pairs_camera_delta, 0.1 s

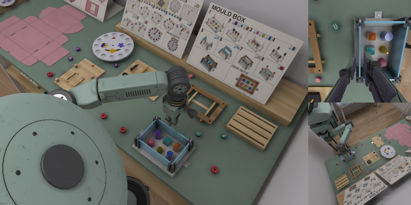R 76 75 1001, 1 58 81, -63 64 -45, 17. Base. Camera 987, 0 -58 -81

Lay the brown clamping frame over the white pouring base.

position x=+0 y=-1 z=-2 rotation rx=-0.2 ry=-0.2 rz=+0.1 | base forward=+0 left=+0 turn_left=+0.0
